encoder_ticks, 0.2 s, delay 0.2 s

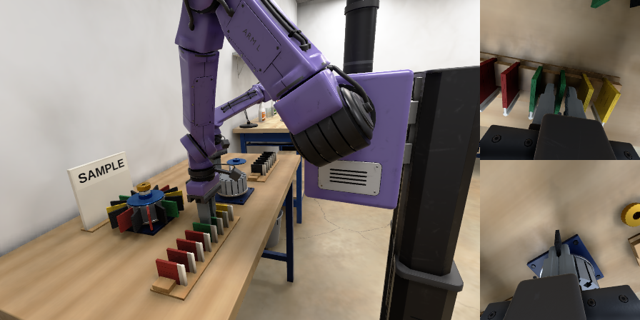R joints 107 23 62 88 -48 -84 97, 530 -79 923, 0 0 -100, -25 -97 0, 5. L joints 149 6 14 129 -21 -29 51, 383 181 898, 0 0 -100, 14 -99 0, 19. Torso joints 749. Base. Camera 13 627 1231, 48 -83 -29, -88 -48 -7
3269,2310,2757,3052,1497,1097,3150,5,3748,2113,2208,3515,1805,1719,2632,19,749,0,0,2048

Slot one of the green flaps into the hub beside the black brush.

3269,2310,2756,3053,1495,1099,3151,19,3750,2106,2207,3519,1802,1728,2634,0,749,0,0,2048
